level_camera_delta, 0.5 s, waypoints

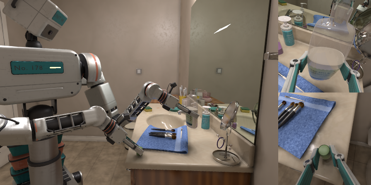R -8 389 732, 65 71 28, 39 0 -92, 29. L 287 252 867, 86 50 9, 11 0 -99, 79. Camera 428, 0 15 99, 100 1 0

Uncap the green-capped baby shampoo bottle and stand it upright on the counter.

R500512500500499500528 L580513581500455500491
